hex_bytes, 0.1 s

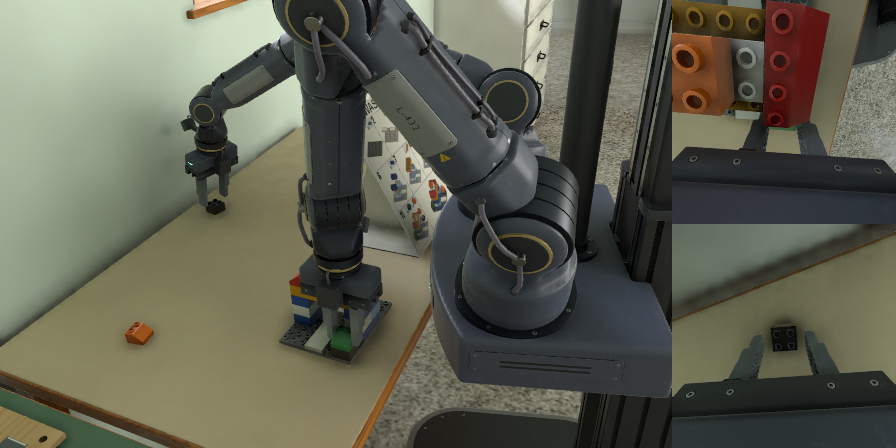R -321 600 1225, -15 98 12, 65 1 76, 48. L -29 596 717, 0 100 0, 89 0 -47, 30. Base. Camera 639, -4 49 87, 100 7 0

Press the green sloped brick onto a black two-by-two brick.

7F58038388008008008F7800800800800800800FFF800800800
